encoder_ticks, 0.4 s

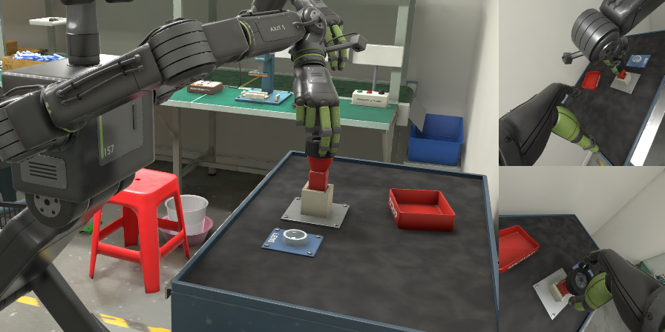R joints 118 -9 -98 61 88 -115 121, 510 31 144, 1 -1 -100, 49 -87 2, 64, tips 14 7 124, 24 86 125, 6 86 125, -10 40 66, -21 39 59. L joints 122 60 -76 102 103 -89 20, 435 246 255, 3 -1 -100, -88 47 -3, 96, tips 15 12 123, 23 -106 124, 6 -106 125, -10 -40 66, -21 -39 60. Torso joints 375. Base. Camera 747 -983 458, -33 88 -33, 93 36 3
3387,1950,930,2743,3047,742,3426,64,14,7,124,24,86,125,6,86,125,-10,40,66,-21,39,59,3439,2727,1178,3203,3220,1032,2277,96,15,12,123,23,-106,124,6,-106,125,-10,-40,66,-21,-39,60,375,0,0,2048

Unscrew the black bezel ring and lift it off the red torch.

3386,1948,930,2742,3046,744,3421,46,15,18,124,23,80,125,6,76,125,-10,40,66,-21,39,59,3439,2728,1178,3203,3221,1032,2275,96,15,12,123,23,-106,124,6,-106,125,-10,-41,67,-21,-39,60,375,0,0,2048
